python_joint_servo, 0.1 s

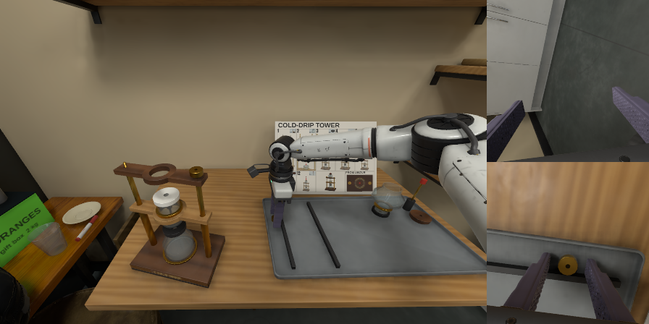R joints 104 47 -121 83 -78 71 -35, 522 -325 903, 0 -1 -100, 92 -40 0, 51. L joints -54 4 -25 46 104 -44 -83, -319 -27 602, -19 -84 -50, -20 54 -82, 128. Torso joints 387. Base. Head -24 30. Camera 153 -37 1381, 79 -36 -50, -41 -91 0
right.servo_j([1.814, 0.822, -2.108, 1.456, -1.360, 1.243, -0.608])
right.gripper.move(0.051)
left.servo_j([-0.946, 0.076, -0.429, 0.800, 1.808, -0.763, -1.453])
left.gripper.move(0.128)
torso.move(0.387)
base.move(0.000, 0.000, 0.000)
head.move(-0.425, 0.520)

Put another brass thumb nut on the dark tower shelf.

right.servo_j([1.808, 0.822, -2.109, 1.456, -1.364, 1.236, -0.607])
head.move(-0.423, 0.521)
